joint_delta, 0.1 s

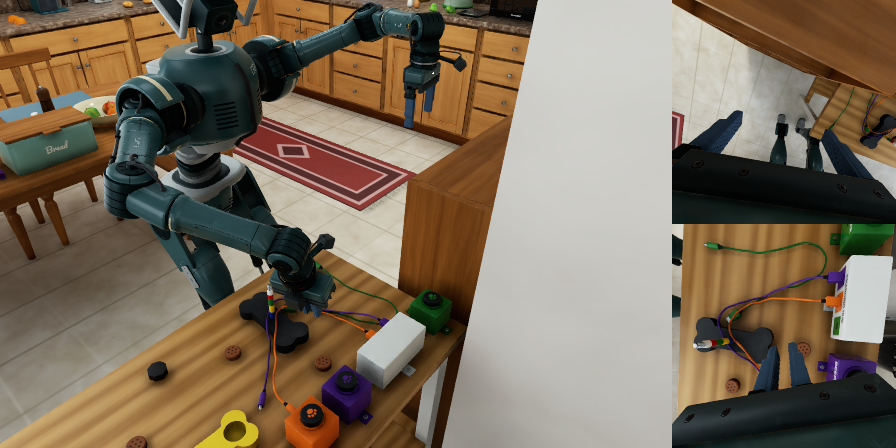R joints 89 50 -103 68 -65 74 -85, 543 -313 134, -4 33 -94, 99 12 1, 14. L joints 117 34 -103 76 -69 98 -139, 526 207 364, 0 0 -100, 0 -100 0, 110. Torso joints 389. Base. Camera 951 -886 820, -43 70 -56, 85 52 0

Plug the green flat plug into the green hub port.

R498462505494490553354500 L500500500500500499500500 B500500500
